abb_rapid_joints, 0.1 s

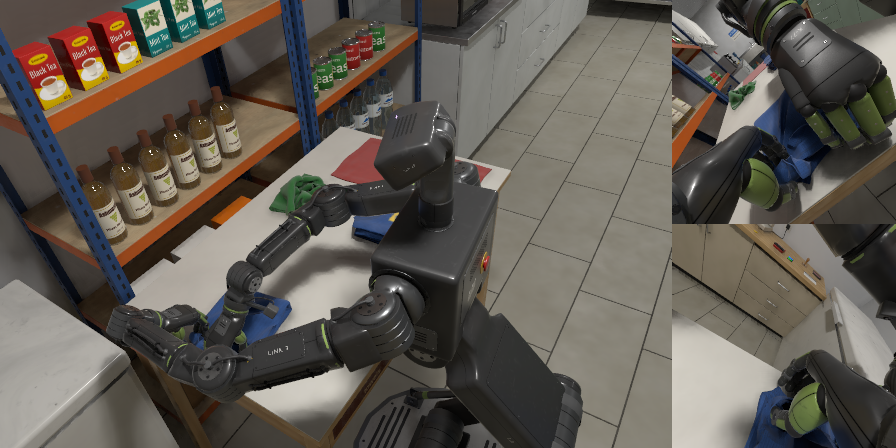R joints 76 -13 -91 65 76 -50 2, 424 254 838, 0 -2 -100, 22 97 -2, 29, tips 15 24 124, 21 69 125, 4 68 125, -12 69 122, -28 71 109. L joints 70 34 -66 46 113 -89 -94, 555 239 841, -1 -11 -99, 20 97 -11, 27, tips 15 -26 124, 21 -68 125, 4 -68 125, -13 -67 122, -28 -70 109. Torso joints 374. Base. Camera -228 754 1872, 41 -65 -64, -88 -46 -10
T_ROB_R: MoveAbsJ [76.5,-12.6,-91.1,65.3,76.2,-50.3,1.6], vmax, fine, tool0;
T_ROB_R: g_MoveTo 29.3;
T_ROB_R: Set_thumb [15.0,24.1,124.2];
T_ROB_R: Set_index [20.7,68.8,125.1];
T_ROB_R: Set_middle [3.9,68.0,125.2];
T_ROB_R: Set_ring [-12.5,68.6,121.8];
T_ROB_R: Set_little [-27.9,70.7,109.2];
T_ROB_L: MoveAbsJ [69.8,34.2,-65.7,45.8,112.6,-89.3,-94.4], vmax, fine, tool0;
T_ROB_L: g_MoveTo 26.6;
T_ROB_L: Set_thumb [14.8,-26.2,124.4];
T_ROB_L: Set_index [21.0,-67.9,125.3];
T_ROB_L: Set_middle [3.9,-67.8,125.4];
T_ROB_L: Set_ring [-13.0,-67.0,122.1];
T_ROB_L: Set_little [-27.7,-69.7,108.8];
Set_torso [374.4];
Set_base [0.0,0.0,0.0];

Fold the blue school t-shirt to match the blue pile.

T_ROB_R: MoveAbsJ [76.1,-12.0,-91.3,65.9,75.8,-49.9,1.8], vmax, fine, tool0;
T_ROB_R: g_MoveTo 22.2;
T_ROB_R: Set_thumb [15.0,27.7,124.2];
T_ROB_R: Set_index [20.7,64.9,125.1];
T_ROB_R: Set_middle [3.9,63.1,125.2];
T_ROB_R: Set_ring [-12.5,63.2,121.8];
T_ROB_R: Set_little [-27.9,65.8,109.2];
T_ROB_L: MoveAbsJ [69.6,33.9,-65.8,45.8,112.2,-89.0,-94.2], vmax, fine, tool0;
T_ROB_L: g_MoveTo 18.9;
T_ROB_L: Set_thumb [14.8,-30.7,124.3];
T_ROB_L: Set_index [21.0,-63.4,125.3];
T_ROB_L: Set_middle [4.0,-62.7,125.3];
T_ROB_L: Set_ring [-12.9,-61.1,122.0];
T_ROB_L: Set_little [-27.7,-64.9,108.8];
